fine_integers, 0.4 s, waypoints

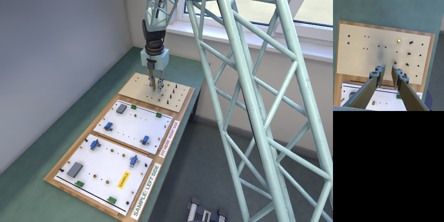R 683 558 99, -1 0 -100, 0 -100 0, 26. Camera 51 239 750, 59 24 -78, 38 -93 0
68288,55809,9919,-31383,-5,213,2646

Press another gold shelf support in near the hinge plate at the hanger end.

78834,53210,8821,-31381,2,-40,2644
